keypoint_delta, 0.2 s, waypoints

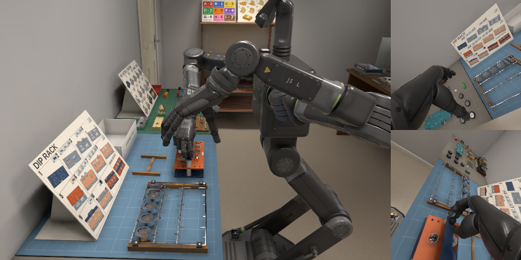R -27 579 1045, 0 100 1, -28 0 -96, 17, tips 8 30 124, 32 59 125, 9 65 125, -10 42 62, -21 41 56. L -7 317 648, 0 100 0, 100 0 -4, 96, tips 15 12 123, 21 -106 124, 4 -106 125, -13 -107 122, -28 -104 102. Base. Camera 687, 0 42 91, 100 0 0

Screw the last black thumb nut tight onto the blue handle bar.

R500500500496500486504500514t504511499i496493499m501493499r500500500l501500499 L500500500 B500500500
